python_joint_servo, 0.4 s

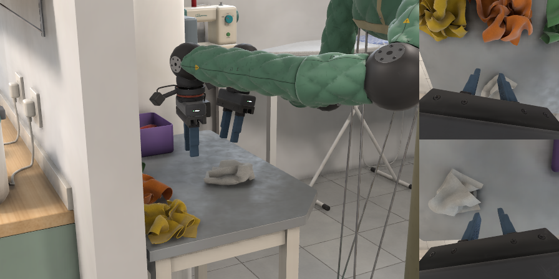R joints 1 12 -30 121 8 -102 16, 551 -52 85, 23 7 -97, 31 -95 0, 38. L joints 49 37 -72 103 57 -89 61, 697 114 116, 0 0 -100, 0 -100 0, 39. Torso joints 892. Base. Camera 1019 1442 560, -25 -92 -30, -96 27 -2
right.servo_j([0.024, 0.209, -0.531, 2.110, 0.133, -1.782, 0.285])
right.gripper.move(0.038)
left.servo_j([0.861, 0.639, -1.251, 1.800, 0.999, -1.559, 1.067])
left.gripper.move(0.039)
torso.move(0.892)
base.move(0.000, 0.000, 0.000)

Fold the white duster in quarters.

right.servo_j([0.059, 0.179, -0.587, 2.033, 0.127, -1.736, 0.251])
left.servo_j([0.861, 0.638, -1.250, 1.801, 0.999, -1.560, 1.071])
